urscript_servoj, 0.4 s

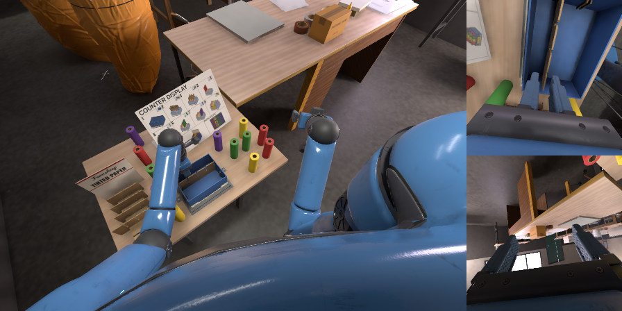R joints 31 -3 133 0 -78 0, 475 -459 1189, 68 -42 -60, 52 85 0, 94. L joints -22 18 87 0 -106 129, 512 41 1003, -1 0 -100, -96 -29 1, 22. Torso joints 845. Base. Camera 94 -24 1755, 48 -17 -86, -34 -94 0
servoj([0.5482, -0.0484, 2.3294, -0.0039, -1.3527, -0.0006]) # right
rq_move(0) # right
servoj([-0.3800, 0.3229, 1.5194, 0.0069, -1.8478, 2.2494]) # left
rq_move(197) # left
set_torso([0.845])
set_base([0.000, 0.000, 0.0000])

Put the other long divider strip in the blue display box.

servoj([0.5495, -0.0481, 2.3287, -0.0031, -1.3526, -0.0012]) # right
servoj([-0.1892, 0.2203, 1.7184, 0.0112, -1.9704, 2.0532]) # left
set_base([0.000, 0.000, 0.0002])
